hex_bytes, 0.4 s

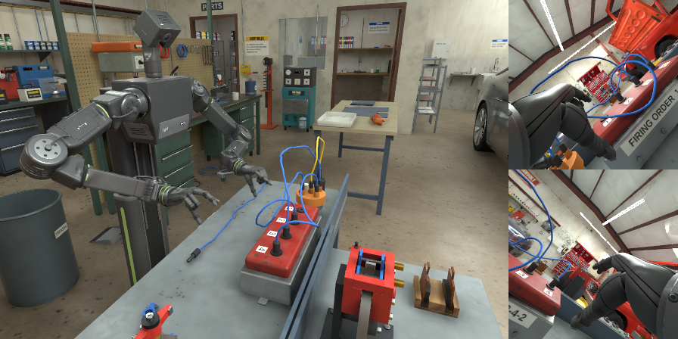R -144 430 818, 69 62 -37, 55 -79 -29, 81, tips 12 -10 103, 20 89 104, 6 89 105, -8 34 56, -18 33 50. L 21 476 1078, 50 74 -44, -56 67 49, 60, tips 13 10 103, 13 -89 104, 5 -36 63, -8 -34 55, -18 -33 50. Base. Camera 647, -1 35 94, 100 2 0

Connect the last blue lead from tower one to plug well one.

8A26BC8029106DA7596C08018E78057FE7228097FF72980080080080080080080055187061F8DF79F798A728027038088018ED80A800800800800800800800800800800800800
